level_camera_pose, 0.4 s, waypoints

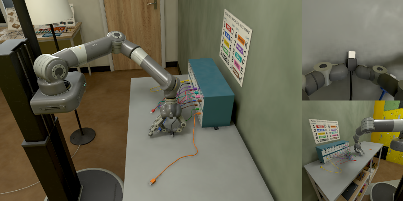R 66 873 990, 1 98 -20, -100 3 9, 11, tips 0 -20 158, 30 113 166, 0 14 160, -30 113 166. Base. Camera 893, -3 55 83, 100 5 0
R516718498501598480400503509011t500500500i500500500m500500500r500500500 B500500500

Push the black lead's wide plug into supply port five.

R517715498501598480400503509000t500509496i500487508m500486493r500493505
